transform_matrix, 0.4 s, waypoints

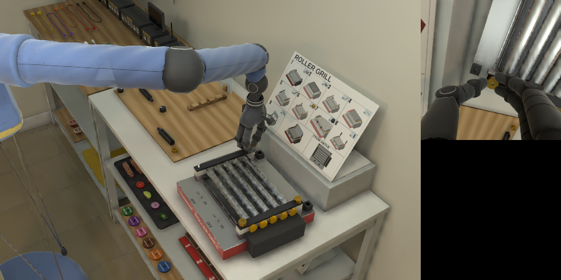R 828 -549 1018, -2 0 -100, -99 -11 2, 12, tips 0 -18 175, 15 16 177, -15 19 178. Base. Camera -150 -1535 2160, 48 61 -63, 78 -62 0
matrix: 0.113 -0.993 -0.024 0.828 -0.994 -0.113 0.001 -0.549 -0.004 0.024 -1.000 1.018; gripper: 0.012; thumb: 0.000 -0.018 0.175; index: 0.015 0.016 0.177; middle: -0.015 0.019 0.178
base: 0.000 0.000 0.000

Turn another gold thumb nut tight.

matrix: -0.635 -0.772 -0.019 0.827 -0.772 0.635 0.025 -0.550 -0.007 0.031 -0.999 1.018; gripper: 0.000; thumb: 0.000 -0.003 0.169; index: 0.015 0.006 0.173; middle: -0.015 0.006 0.173
